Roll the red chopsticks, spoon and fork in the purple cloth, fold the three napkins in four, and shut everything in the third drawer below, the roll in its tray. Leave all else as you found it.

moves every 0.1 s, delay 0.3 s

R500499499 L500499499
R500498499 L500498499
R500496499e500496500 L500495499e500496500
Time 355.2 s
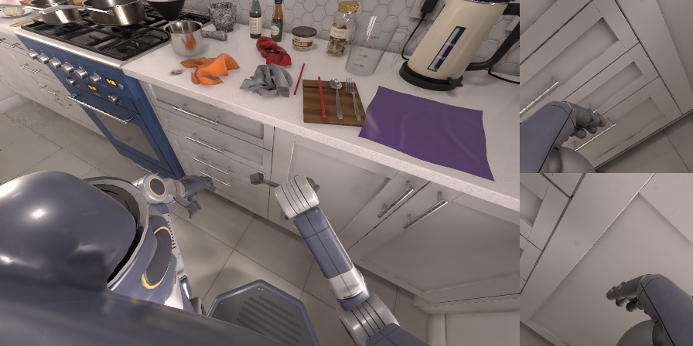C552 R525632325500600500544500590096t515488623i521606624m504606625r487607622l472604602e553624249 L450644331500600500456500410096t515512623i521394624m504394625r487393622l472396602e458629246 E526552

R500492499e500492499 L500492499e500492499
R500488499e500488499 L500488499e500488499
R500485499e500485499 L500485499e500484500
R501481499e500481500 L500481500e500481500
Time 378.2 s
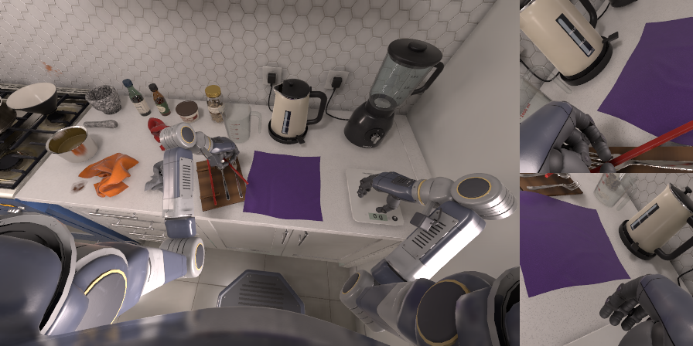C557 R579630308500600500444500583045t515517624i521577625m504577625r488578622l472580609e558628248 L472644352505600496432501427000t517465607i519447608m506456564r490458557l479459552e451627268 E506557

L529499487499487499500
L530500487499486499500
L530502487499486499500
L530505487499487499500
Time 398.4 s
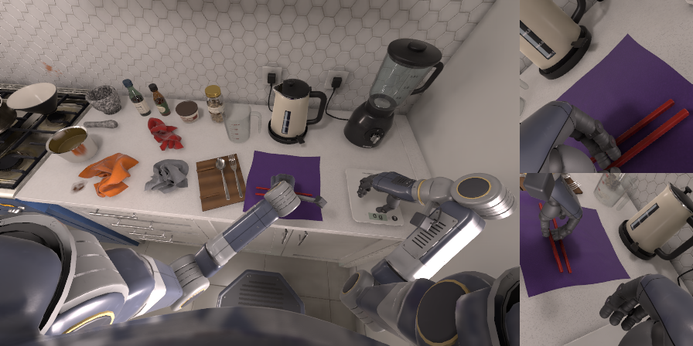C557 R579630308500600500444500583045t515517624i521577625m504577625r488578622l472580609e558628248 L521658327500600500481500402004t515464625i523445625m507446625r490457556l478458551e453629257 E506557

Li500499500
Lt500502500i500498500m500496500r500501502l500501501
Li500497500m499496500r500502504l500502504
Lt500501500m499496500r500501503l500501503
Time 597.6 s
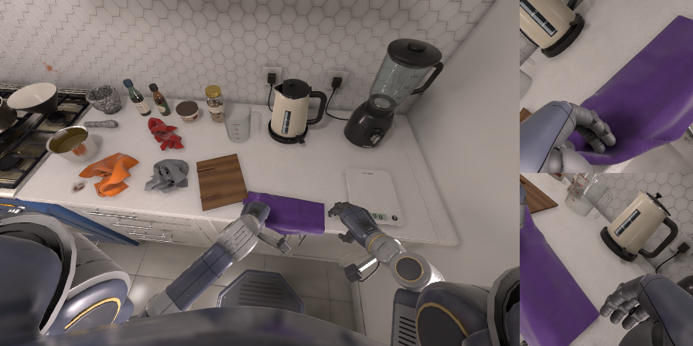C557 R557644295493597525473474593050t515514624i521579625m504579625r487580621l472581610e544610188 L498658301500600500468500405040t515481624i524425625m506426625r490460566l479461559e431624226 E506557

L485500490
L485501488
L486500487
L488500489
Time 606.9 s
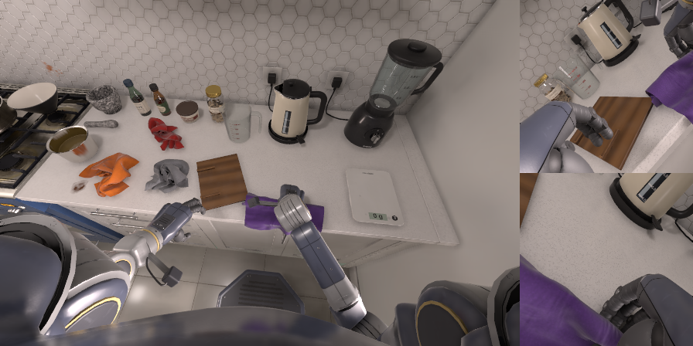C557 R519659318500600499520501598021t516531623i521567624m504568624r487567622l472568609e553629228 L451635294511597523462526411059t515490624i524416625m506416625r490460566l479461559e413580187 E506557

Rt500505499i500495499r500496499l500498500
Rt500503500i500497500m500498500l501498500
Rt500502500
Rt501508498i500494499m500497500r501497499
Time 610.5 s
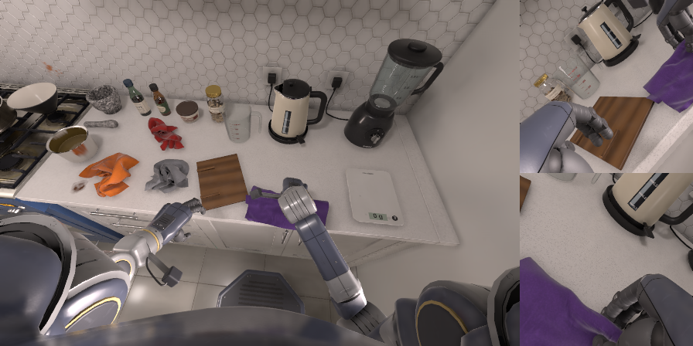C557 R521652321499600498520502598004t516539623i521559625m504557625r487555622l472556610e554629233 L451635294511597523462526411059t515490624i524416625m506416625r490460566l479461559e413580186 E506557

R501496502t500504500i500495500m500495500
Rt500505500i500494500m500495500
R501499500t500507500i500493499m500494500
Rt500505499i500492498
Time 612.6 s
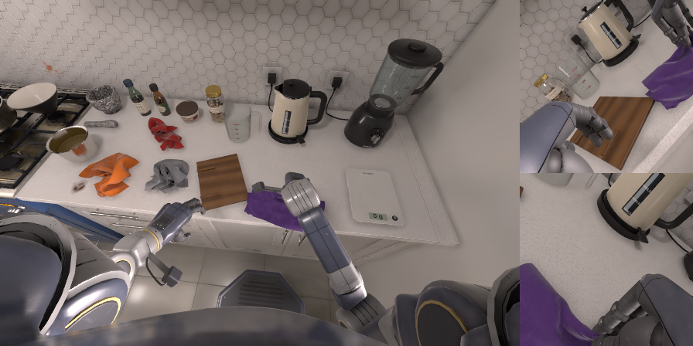C557 R522649323499600498520502598000t514539626i521552626m503550627r488547622l472549610e555629237 L451635294511597523462526411059t515490624i524416625m506416625r490460566l479461559e413580186 E506557

R500501497502500499500
R499503495504500499500
R498506492506500499500
R498507490507501498500
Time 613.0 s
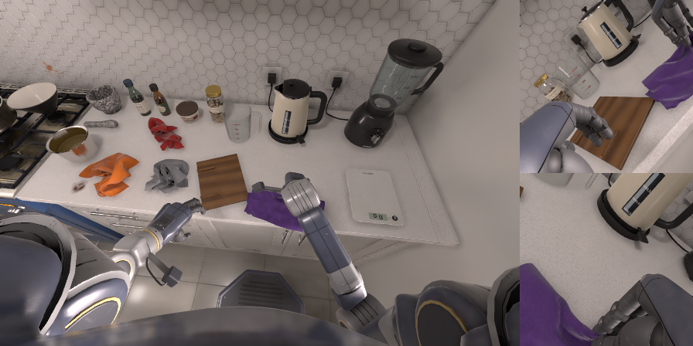C557 R522649323499600499520502598000t514539626i521552626m503550627r488547622l472549610e555629236 L451635294511597523462526411059t515490624i524416625m506416625r490460566l479461559e413580186 E506557

R498508490507501498500
R498508490508500498500
R499508491508500498500
R499508492507500499500
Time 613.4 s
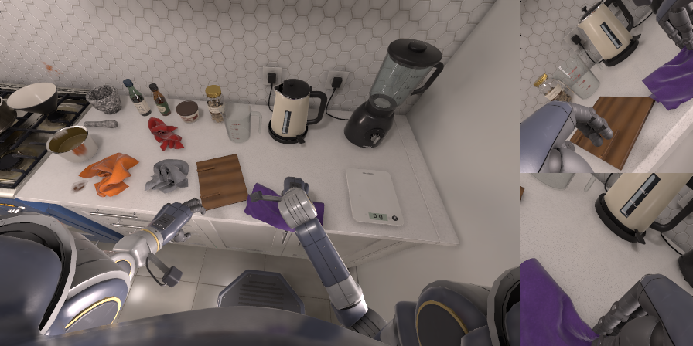C557 R521652321502600507520492598000t514539626i521552626m503550627r488547622l472549610e553628226 L451635294511597523462526411059t515490624i524416625m506416625r490460566l479461559e413580187 E506557

R499508493507500499500m501493496e495493477
R499507494506500499500
R500506495505500499500t502517495i500492497m501496497r499502500l500502500
R500506496504500499500t501509497i500496498m501500498r499504500l500504500
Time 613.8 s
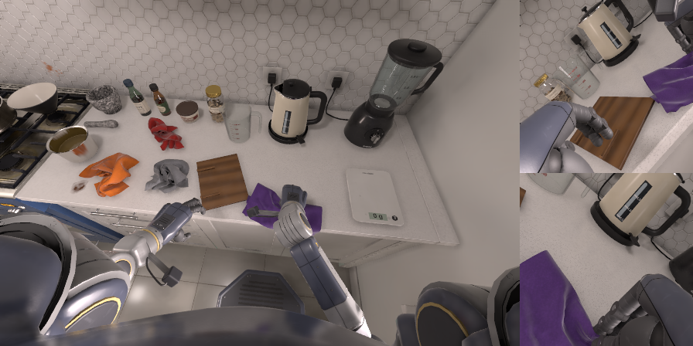C557 R521655318504598517520482596000t514539626i521552626m503550627r488547622l472549610e552627217 L451635294511597523462526411059t515490624i524416625m506416625r490460566l479461559e413580187 E506557

R500505497503500499500t500496498i500506500m500509499r500509500l500512500
R500505498502500499500t500502498i500502499m500503499r500505500l500505500
R501506499502500499500t501494498i500511499m500510500r501508499l500508500
R500506499502500500500t501499499i500506498m500502500r500503500l500502500
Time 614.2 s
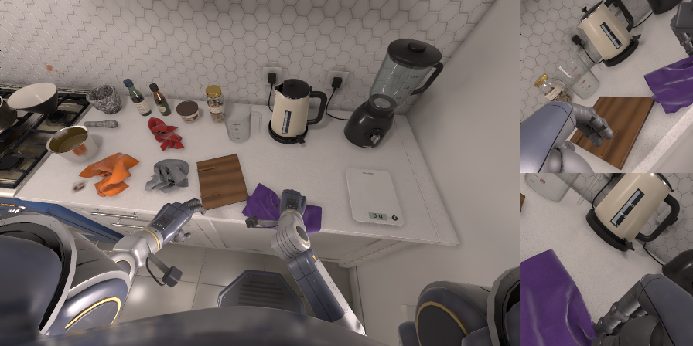C557 R520656317505596526520473594000t515538626i521552626m504551626r487549622l472551610e551624210 L451635295511597523462526411059t515490624i524416625m506416625r490460566l479461559e413580187 E506557

R500505498t500491500i500514497m500509500r500509500l501507500
R500503497500500499500t500495500i500510498m500504500r500506500l500505500
R500501497t500491500i500513498m500509500r500509500l501508500
R500500497500500500500i500503501m500507500l500507500
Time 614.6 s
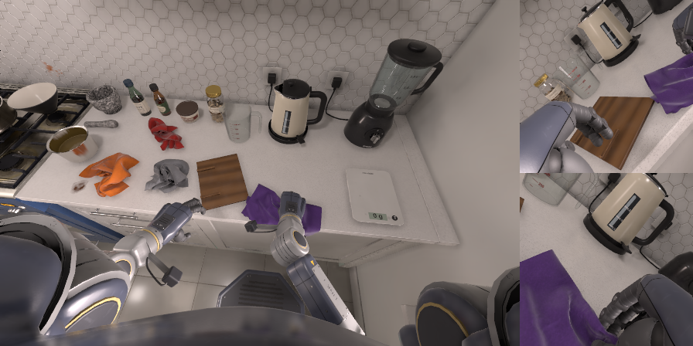C557 R520657316506595531519469593009t515535624i521560625m504559625r488558621l472560610e551623207 L451635294511597523462526411059t515490624i524416625m506416625r490460566l479461559e413580187 E506557

R500499497t500493500i500502502m501510500r500507500l500508500
R500499496t500494500i500500502m500506500r500506500l500507500
R500499495t500494500i500502501m500504500r500506500l500506500
R500499496t500495500i500503501m500503500r500505500l500505499
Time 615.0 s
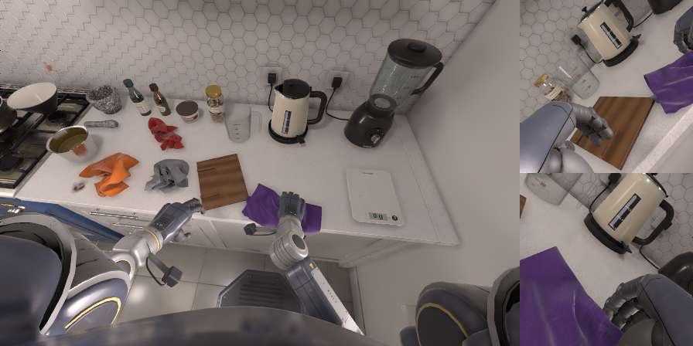C557 R520657315507595531519469593028t515527624i521572623m504567625r488567622l473568610e551623206 L451635294511597523462526411059t515490624i524416625m506416625r490460566l479461559e413580187 E506557

R500498497t500495500i500504500m500504500r500505500l500504499
R500499496i500503500m500503500r500503500l500503500
R500499496i500502500
hold
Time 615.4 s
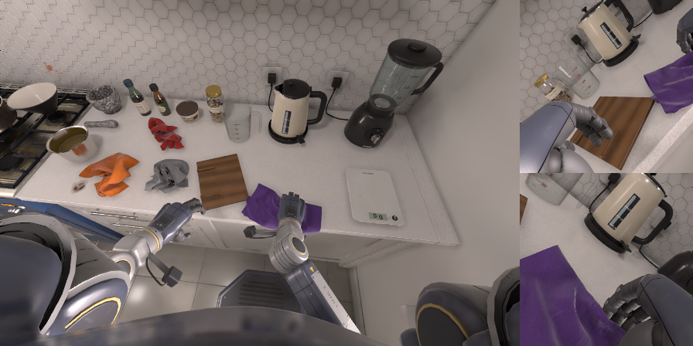C557 R520657313507595531519469593038t515520624i521573625m504574625r488574622l473577609e552622205 L451635294511597523462526411059t515490624i524416625m506416625r490460566l479461559e413580187 E506557

R500500499
hold
hold
R501498500r500501500
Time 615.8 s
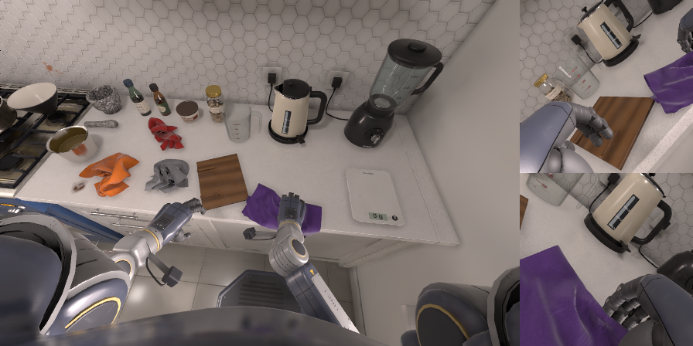C557 R519656312507595531519469593045t515517624i521577625m504577625r488577622l473580609e552621204 L451635294511597523462526411059t515490624i524416625m506416625r490460566l479461559e413580187 E506557

R501496501499500500500t500499500i500501500m500501500l500501500
R502493502498500501500
R503490502497500501500
R505486502496500501500
R508485502496499501500
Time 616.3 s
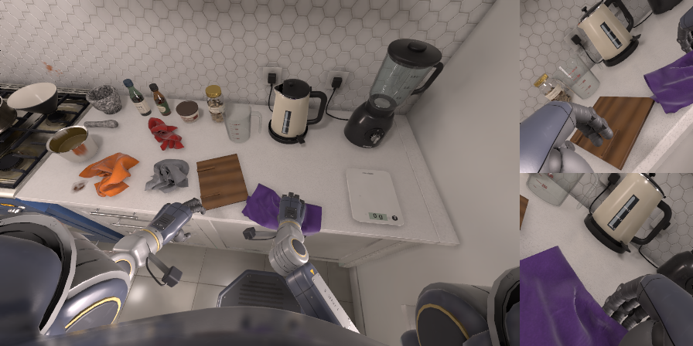C557 R519656312507595530519469593045t515517624i521577625m504577625r488578622l473580609e552622204 L451635294511597523462526411059t515490624i524416625m506416625r490460566l479461559e413580187 E506557

R516486502495497501500
R524487501494495501500
R532487500495494501500
R538488499495493500500
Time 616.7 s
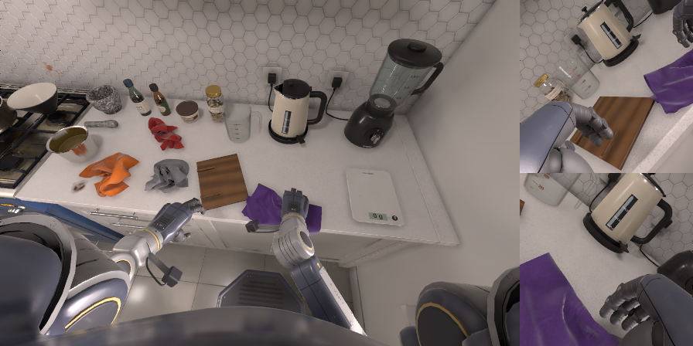C557 R522650313505597524518475595046t515516624i521577625m504578625r488578622l473580609e551623207 L451635294511597523462526411059t515490624i524416625m506416625r490460566l479461559e413580187 E506557

R540488499494492500500
R539489499494492500500
R534491499495493500500
R528492499496494501500
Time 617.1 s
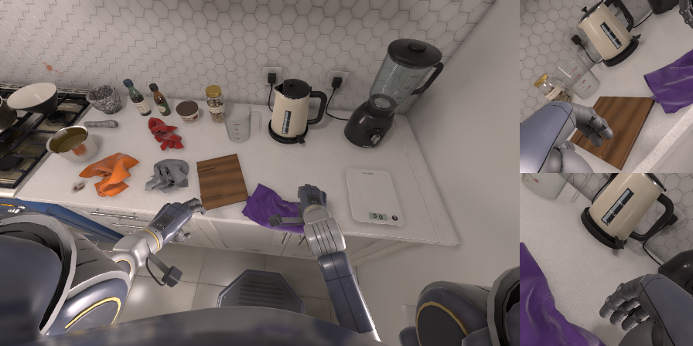C557 R534645313502598517511483598046t515516624i521578625m504578625r488578622l473580609e550622206 L451635294511597523462526411059t515490624i524416625m506416625r490460566l479461559e413580187 E506557

R520494499498495501500
R513496499499497500500
hold
hold
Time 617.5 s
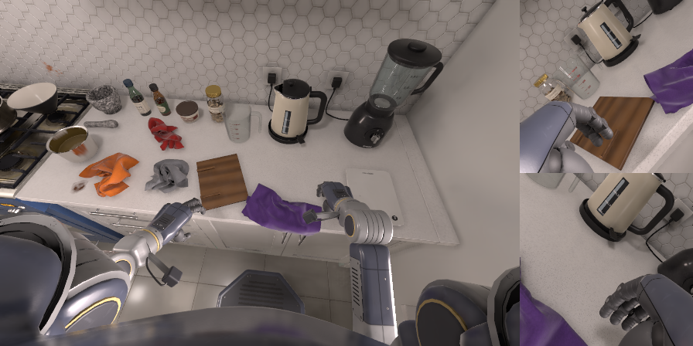C557 R549641312500600510501490600046t515516624i521578625m504578625r488578622l473580609e547624211 L451635294511597523462526411059t515490624i524416625m506416625r490460566l479461559e413580187 E506557

R500500500
hold
hold
hold
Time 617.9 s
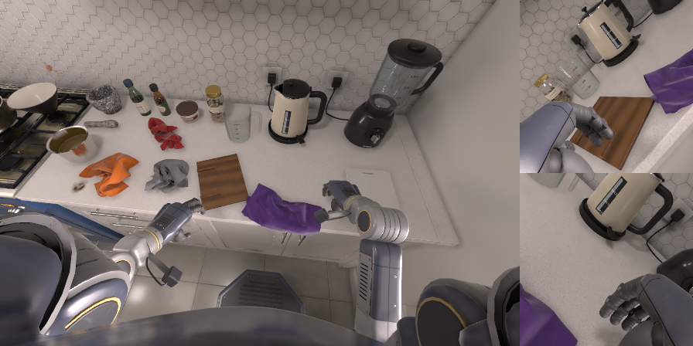C557 R552640312500600509498491600046t515516624i521578625m504578625r488578622l473580609e547625213 L451635294511597523462526411059t515490624i524416625m506416625r490460566l479461559e413580187 E506557

hold
L507501504501500500500
L516503509503499499500t500499500i500501500m500501500
L526505514506498498500
L533506518507497497500t501498500
L537506520508497497500t500499500i500501500m500501500
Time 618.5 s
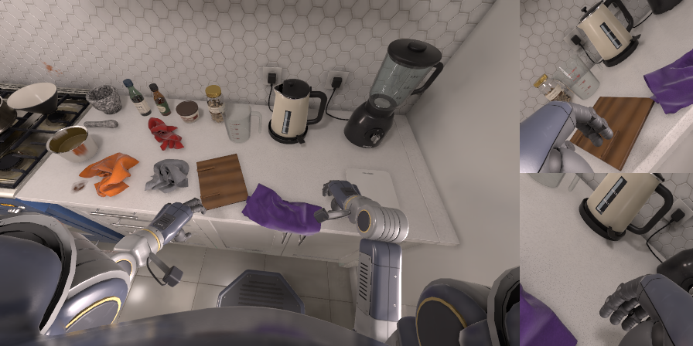C557 R552640312500600509498491600046t515516624i521578625m504578625r488578622l473580609e547625213 L452635295511596524461526412059t515490624i524416625m506416625r490460566l479461559e415582187 E506557

L537506521508498497500
L537506521508498497500i500501500m500501500
L536507520508498497500m500501500
L534509519507498497500
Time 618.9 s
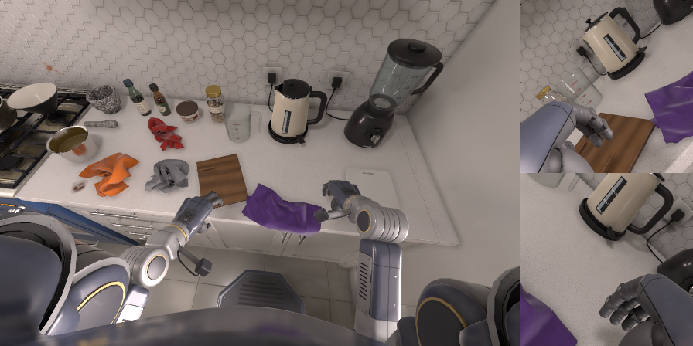C557 R552640312500600509498491600046t515516624i521578625m504578625r488578622l473580609e547625213 L465638303513593534466536413057t515489624i524417625m506417625r490460566l479461559e431596188 E506557

R500500499 L531512518505498497500
L525516518503499498500
L520519516
L516519514
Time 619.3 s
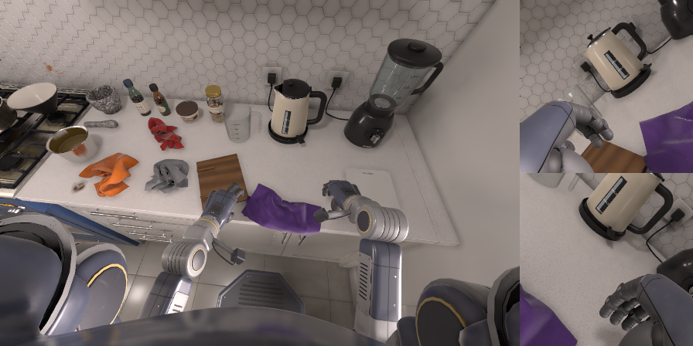C557 R552640312500600509498491600046t515516624i521578625m504578625r488578622l473580609e546625213 L481641312515588545470547417056t515489624i524418625m506418625r490460566l479461559e446605193 E506557

L513518511
L508514506
L503509502
L500507500
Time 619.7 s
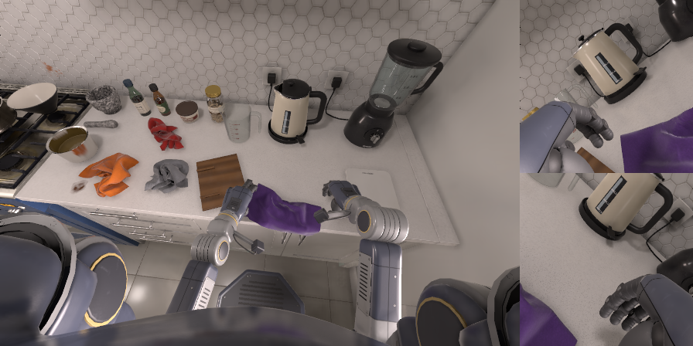C557 R552640312500600509498491600046t515516624i521578625m504578625r488578622l473580609e546625213 L490649320516587547472549418056t515489624i524418625m506418625r490460566l479461559e454611200 E506557

L500507499
L500505499
L499503498
L498501496501500500500
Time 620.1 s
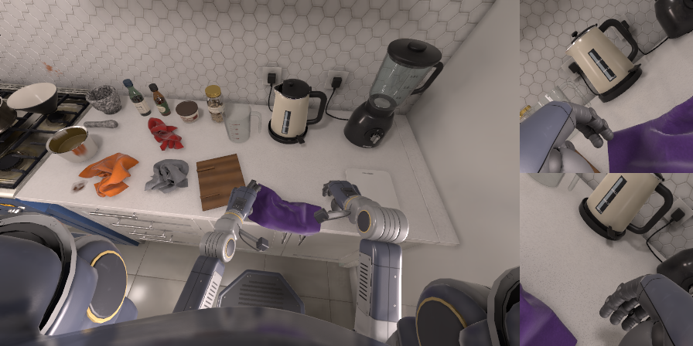C557 R552640312500600509498491600046t515516624i521578625m504578625r488578622l473580609e546625212 L492654322516587547472550418056t515489624i524418625m506418625r490460566l479461559e455613203 E506557

L497501493502500500500
L496500491502500499500t500501500
L496500490502500499500t500502500
L496500490502500499500t500503500
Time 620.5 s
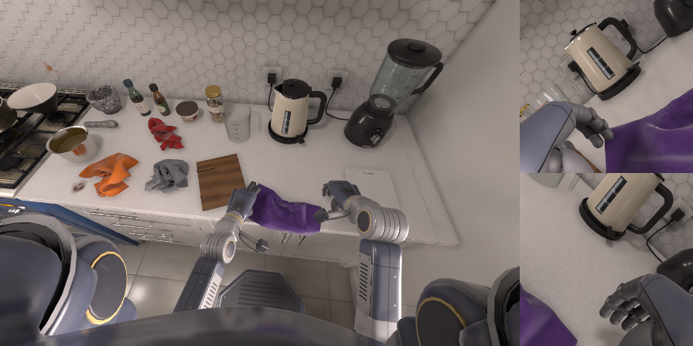C557 R552640312500600509498491600046t515516624i521578625m504578625r488578622l473580609e546625213 L492655321516587548472550418054t515487624i524418625m506418625r490460566l479461559e454613202 E506557

L496500491502500500500
L496500491502500500500
L496500490502500499500t500504500
L495500490502500499500
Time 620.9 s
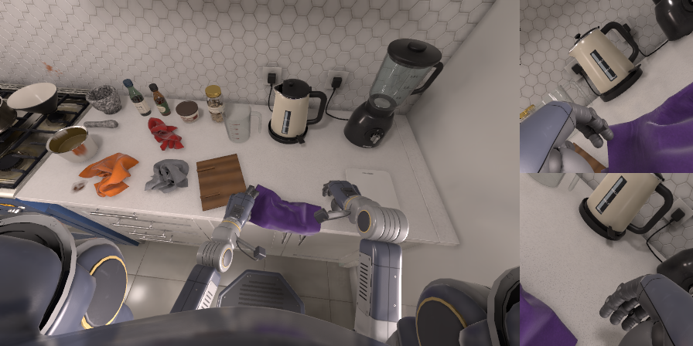C557 R552640312500600509498491600046t515516624i521578625m504578625r488578622l473580609e546625213 L491655318517585550473553420054t515486624i524418625m506418625r490460566l479461559e450611199 E506557

L496500491502500500500
L497500493502500500500t500504501
L498500494
hold
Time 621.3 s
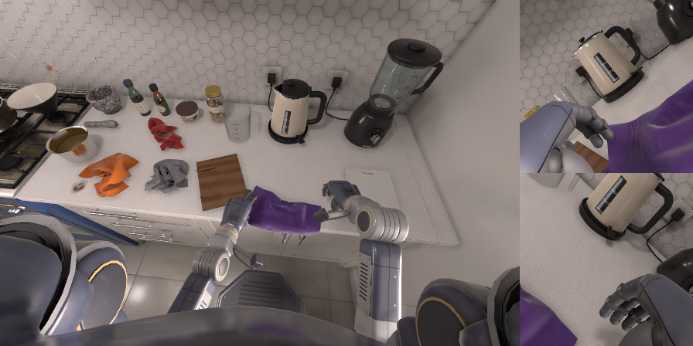C557 R552640312500600509498491600046t515516624i521578625m504578625r488578622l473580609e546625213 L489655314518583553473556421054t515487624i524418625m506418625r490460566l479461559e446608196 E506557

Lt499505500
hold
hold
L499501499501499499500t499506499
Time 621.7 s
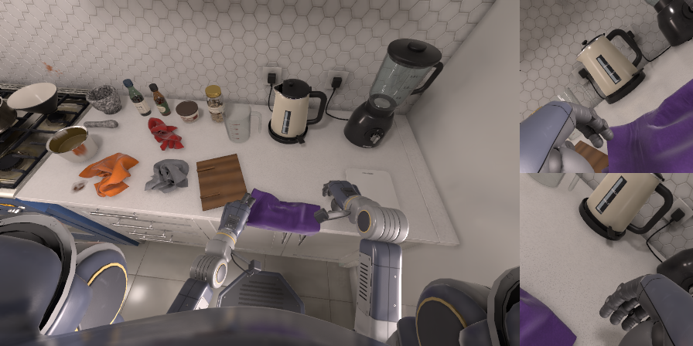C557 R552640312500600509498491600046t515516624i521578625m504578625r488578622l473580609e546625213 L488654312518582554473557422054t515487625i524418625m506418625r490460566l479461559e445607194 E506557

L498501497502499499500
L498502496503499499500
L497502495504499498500
L497503495504498498500
L498503496504499499500
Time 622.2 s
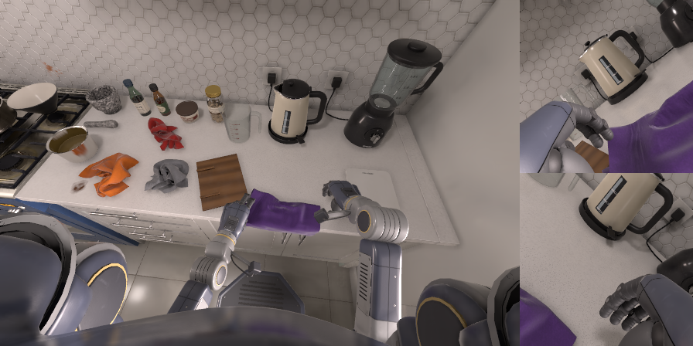C557 R552640312500600509498491600046t515516624i521578625m504578625r488578622l473580609e546625213 L488654311518581556475559423055t515488624i524418625m506418625r490460566l479461559e444606194 E506557

L498504496504499499500t499507501
L497505496503499499500
L497506497503499499500t499509501
L497507497503499499500t498512500
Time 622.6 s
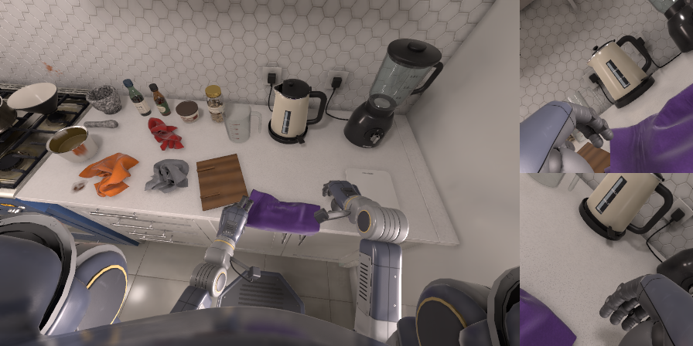C557 R552640312500600509498491600046t515516624i521578625m504578625r488578622l473580609e546625213 L487654310519576562478565427053t516485624i524418625m506418625r490460566l479461559e442605193 E506557

L497509498503499499500
L498510499502499500500t497515500
L498511500502499500500t496518500
L498511500t495520500
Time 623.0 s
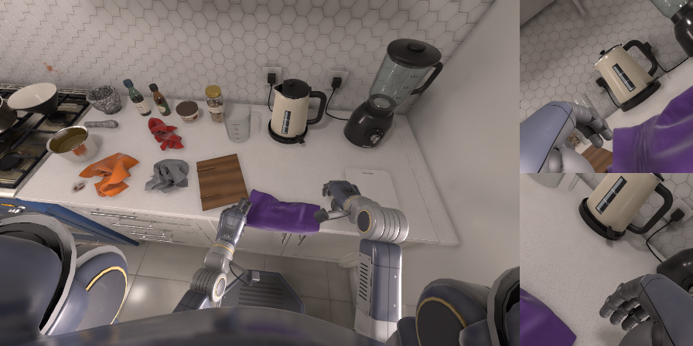C557 R552640312500600509498491600046t515516624i521578625m504578625r488578622l473580609e546625213 L486655309520573566480569430049t517482624i524418625m506418625r490460566l479461559e441605193 E506557

Lt494522500
Lt494525500
Lt493527499
Lt493528499
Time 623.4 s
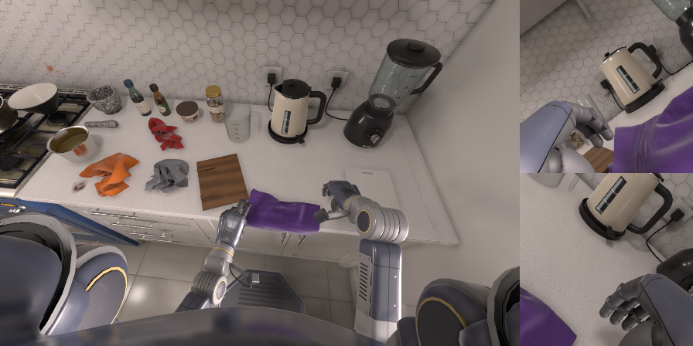C557 R552640312500600509498491600046t515516624i521578625m504578625r488578622l473580609e546625213 L485655309520570568482571432046t518479624i524418625m506418625r490460566l479461559e441605194 E506557

Lt492529498
Lt492530498
Lt492530497
L498510501t492530497
L498509500t491531497
L498507499t491531496
L497505499t495520499
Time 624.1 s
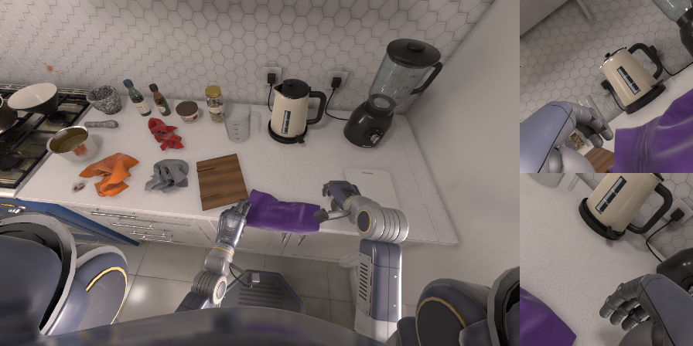C557 R552640312500600509498491600046t515516624i521578625m504578625r488578622l473580609e546625213 L485655309520570569482571432050t517482624i524418625m506418625r490460566l479461559e441605194 E506557

L495501498t498509500
L494489500499501501500t504493502
L489486496496501502500t503493502i500503500m500503500r500500499
L482484494493502503500t502498500i500499500m500499500r501500500
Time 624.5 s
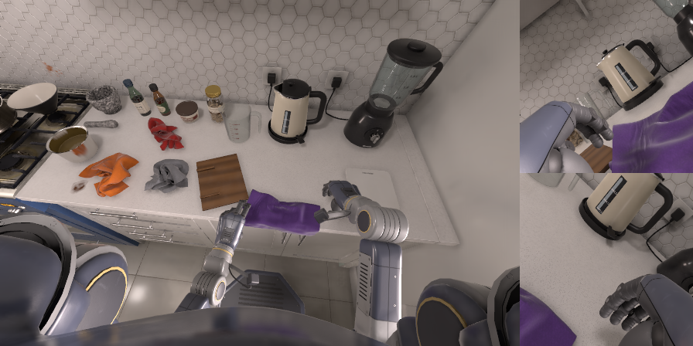C557 R552640312500600509498491600046t515516624i521578625m504578625r488578622l473580609e546625213 L485656308519571567481570431071t511504623i524418625m506418625r490460566l479461559e441604193 E506557

L475482492490503504500t501497500m500498500
L470481491487503504500t500497500i500497500m500497500
L466481491486504505500t500499500i500499500m500499500r499500500
L466481491486504506500t500497500i500499500m500499500r499500500
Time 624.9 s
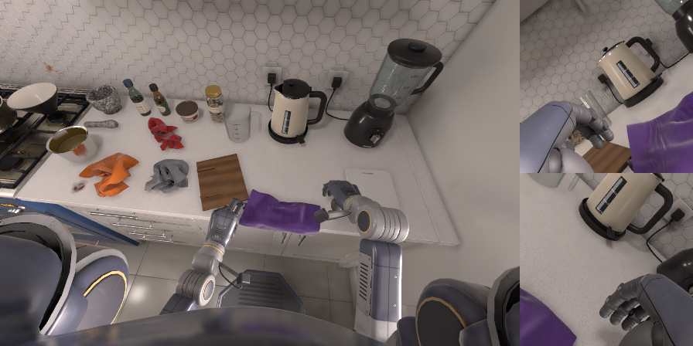C557 R552640312500600509498491600046t515516624i521578625m504578625r488578622l473580609e546625213 L479650306518577561477564426062t515495624i524418625m506418625r490460566l479461559e437600190 E506557

L466482491486504506500m500499500
L467482491486503505500
L472484492488503505500e463477510
L477487494490502504500e470479509
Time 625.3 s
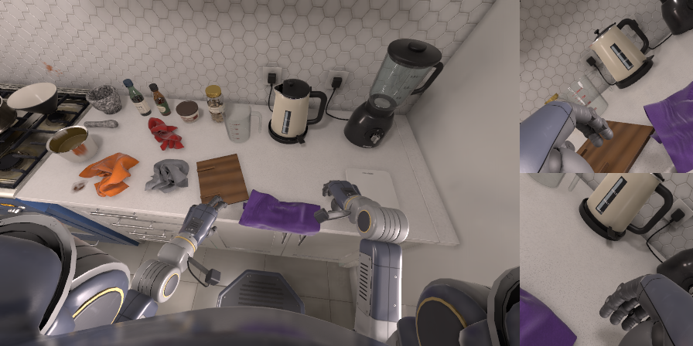C557 R552640312500600509498491600046t515516624i521578625m504578625r488578622l473580609e547625213 L462641301514591540467542416061t515492624i524416625m506416625r490460566l479461559e417589189 E506557

L483491496493501503500e487488504
L490494497496501502500e503498497
L496497498e507502495
hold
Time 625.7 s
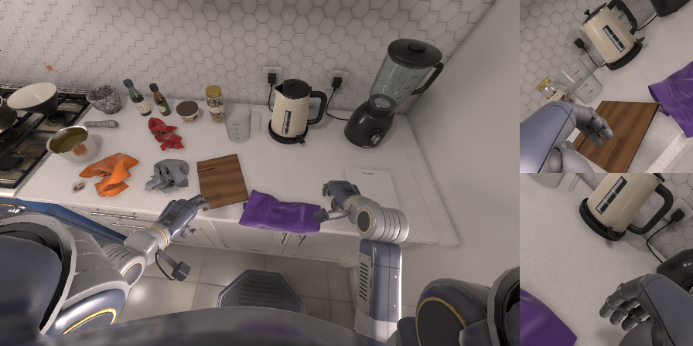C557 R552640312500600509498491600046t515516624i521578625m504578625r488578622l473580609e547625213 L453636298511596526462528412060t515491624i524416625m506416625r490460566l479461559e405581193 E506557

hold
hold
hold
hold
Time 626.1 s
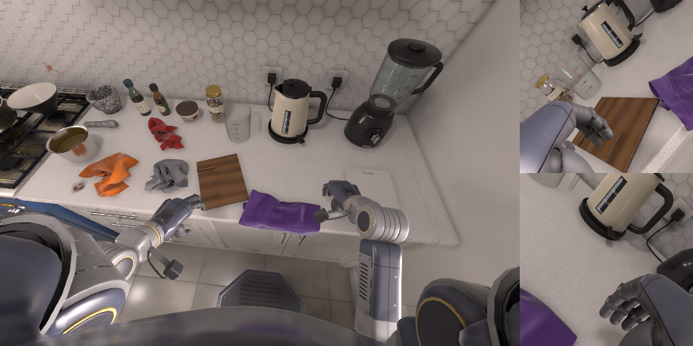C557 R552640312500600509498491600046t515516624i521578625m504578625r488578622l473580609e547625213 L451635297510597524461525411060t515491624i524416625m506416625r490460566l479461559e405581192 E506557

Rt500499501i500502501m500499500
Rt500493502i499509502m500491497r500494498l500498500
Rt500483501i496518501m501474480r501478488l502483497
Rt500477499i495522498m502469461r502466468l506464482
Rt500479497i495518496m502479457r502472455l506462461
Rm501492475r501485463l503478457
